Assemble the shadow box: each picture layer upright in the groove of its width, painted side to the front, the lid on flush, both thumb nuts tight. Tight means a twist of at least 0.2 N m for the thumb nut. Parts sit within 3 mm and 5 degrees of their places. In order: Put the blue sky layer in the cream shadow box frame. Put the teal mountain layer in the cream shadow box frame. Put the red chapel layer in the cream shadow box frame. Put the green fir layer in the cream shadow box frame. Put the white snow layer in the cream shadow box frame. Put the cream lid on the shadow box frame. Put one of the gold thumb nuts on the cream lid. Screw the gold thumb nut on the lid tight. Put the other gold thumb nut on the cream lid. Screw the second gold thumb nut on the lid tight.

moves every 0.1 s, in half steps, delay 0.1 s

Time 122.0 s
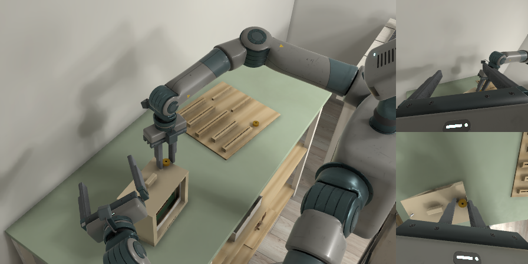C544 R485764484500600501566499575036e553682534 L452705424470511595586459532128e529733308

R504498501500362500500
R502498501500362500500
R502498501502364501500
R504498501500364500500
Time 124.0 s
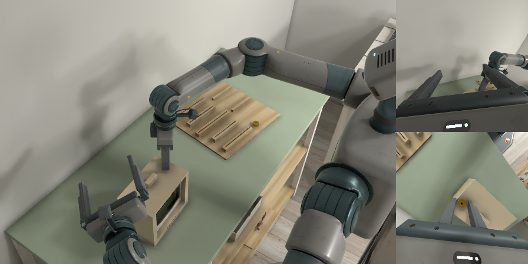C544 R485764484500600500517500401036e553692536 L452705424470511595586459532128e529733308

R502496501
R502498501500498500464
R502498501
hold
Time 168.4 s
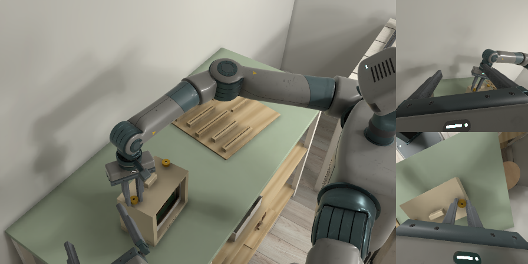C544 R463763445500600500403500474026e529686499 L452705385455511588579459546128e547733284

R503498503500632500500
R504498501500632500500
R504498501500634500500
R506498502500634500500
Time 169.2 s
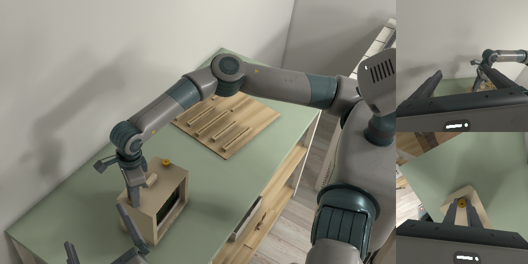C544 R463764445500600500478500597026e530681498 L452705385455511588579459546128e547733284

R506498502498634499500
R506498502498634499500
R506498502498632499500
R504498501498632499500
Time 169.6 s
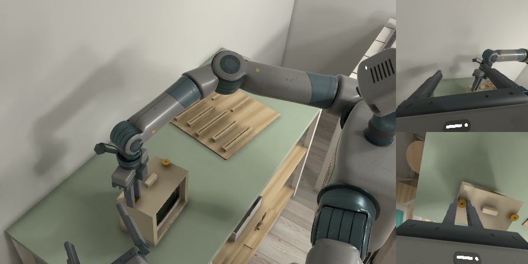C544 R463764445500600500555500583026e530679497 L452705385455511588579459546128e547733284

R504498501498632499500
R504498499498634499500
R504496499498626499500
R504496501500588500500
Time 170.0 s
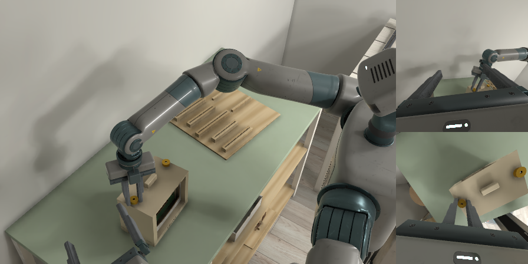C544 R463764445500600500598500518026e531676495 L452705385455511588579459546128e547733284

R504496501500546500500
hold
hold
hold
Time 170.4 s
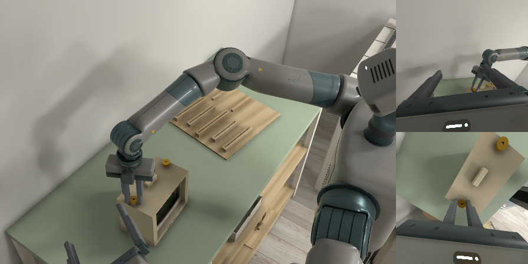C544 R463764445500600500599500489026e531675495 L452705385455511588579459546128e547733284

hold
hold
R504496499
hold
hold
R504496499500500500510
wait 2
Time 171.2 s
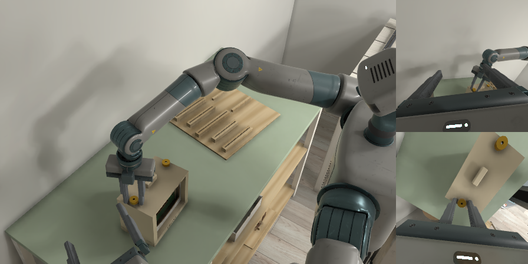C544 R463763445500600500599500489036e531675494 L452705385455511588579459546128e547733284

hold
R503498503500476500500
R503498503500430500500
R504498501500390500500
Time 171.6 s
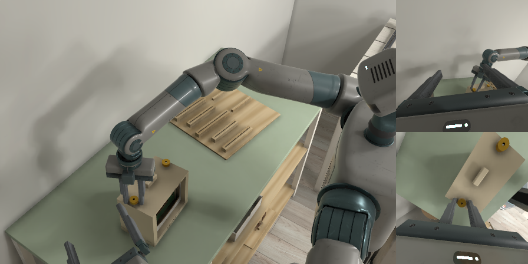C544 R463763445500600500600500497036e531675495 L452705385455511588579459546128e547733284

R503498503500370500500
R502498501500364500500
R502498501499362502500e496516499
R502498501499362502500
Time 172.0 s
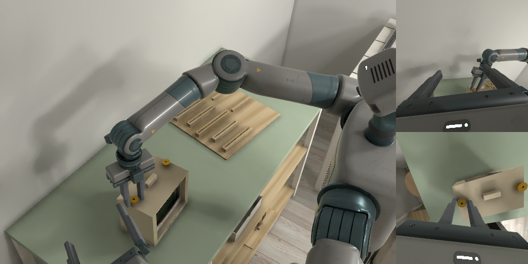C544 R463763445500600500574500567036e530678496 L452705385455511588579459546128e547733284

R504496501499362502500
R504498501500362500500
R503498503500362500500
R504498501500362500500
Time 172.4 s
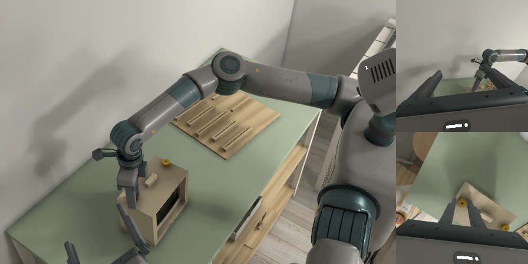C544 R463763445500600500489500599036e530681497 L452705385455511588579459546128e547733284

R504498501499364502500
R504498501499364502500
R504498501499362502500
R504498501502362501500
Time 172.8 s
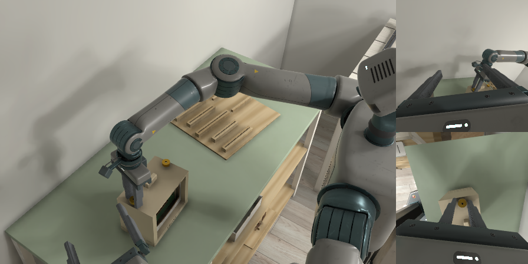C544 R463763445500600500426500567036e530683499 L452705385455511588579459546128e547733284

R502498501502362501500
R502498501500362500500
R504498501500362500500
R503498503500362500500
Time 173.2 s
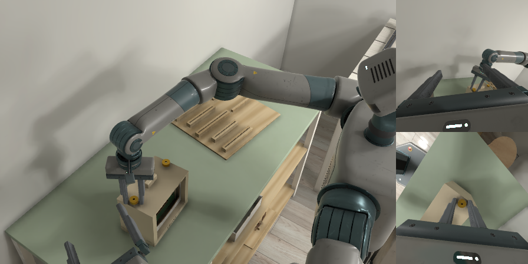C544 R463763445500600500402500480036e529687499 L452705385455511588579459546128e547733284

R504498501499362502500
R502498501499362502500
R504498501500362500500
R504498501502362501500
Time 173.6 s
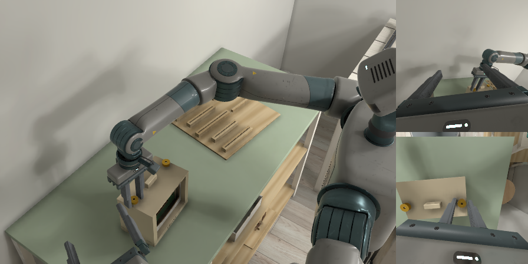C544 R463763445500600500449500414036e529689500 L452705385455511588579459546128e547733284

R504498501502362501500
R504498501500374500500
R504498501500394500500
R502496501500426500500
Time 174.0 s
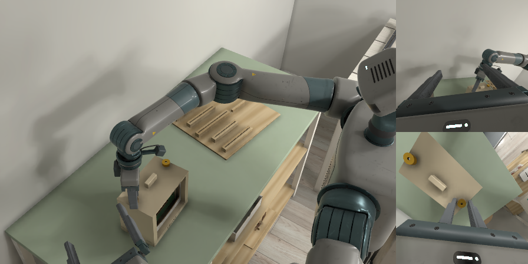C544 R463763445500600500516500401036e529690500 L452705385455511588579459546128e547733284

R504496501499458502500
R504498501
hold
R504498501500500500464
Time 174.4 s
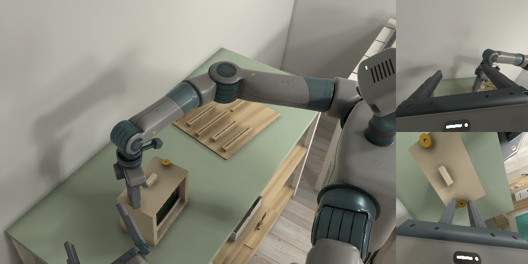C544 R463763445500600500541500409036e529690500 L452705385455511588579459546128e547733284

hold
hold
hold
R502498501500524500500
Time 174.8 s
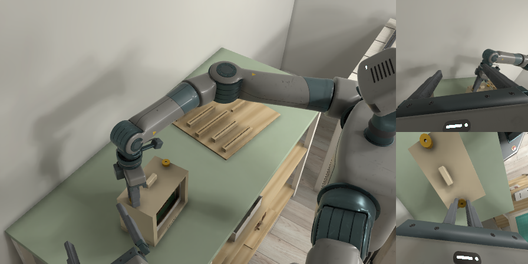C544 R463763445500600500541500409024e529690500 L452705385455511588579459546128e547733284

R502498501500568500500e499490487
R502498501500606500500
R502498501500626500500
R502498501500632500500
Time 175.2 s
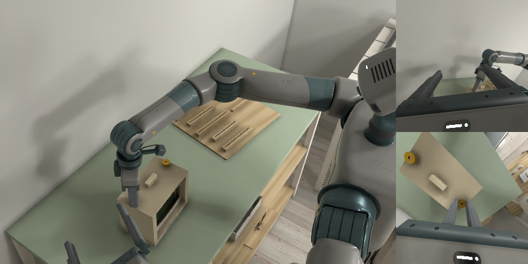C544 R463763445500600500500500400024e529689500 L452705385455511588579459546128e547733284

R504498501500632500500
R504498501498632499500
R504498501498632499500
R504498501500634500500
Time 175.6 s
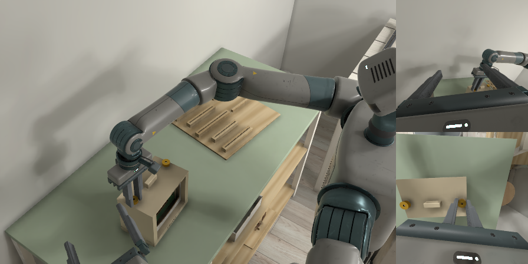C544 R463763445500600500428500430024e529687499 L452705385455511588579459546128e547733284

R504498501500634500500
R504498501500634500500
R504498501500634500500
R504498501500634500500
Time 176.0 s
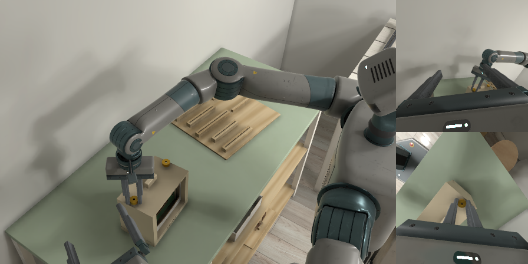C544 R463763445500600500401500514024e529686499 L452705385455511588579459546128e547733284

R504498501500632500500
R504498501500632500500
R504498501500632500500
R504498501500634500500
